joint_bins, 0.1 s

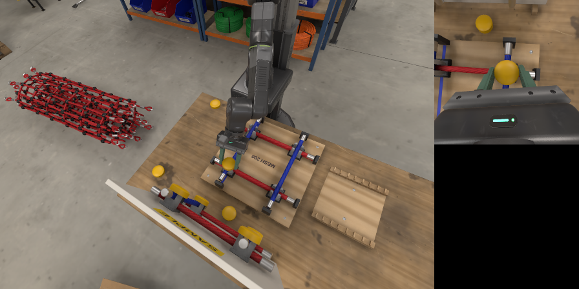R joints -24 33 97 -23 21 35, 616 152 79, 52 8 -85, 16 -99 0, 52. Torso joints 372. Base. Camera 886 381 817, -37 -37 -85, -54 83 -12

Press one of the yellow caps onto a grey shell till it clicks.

128 129 128 128 128 128 82 128 128 128 128
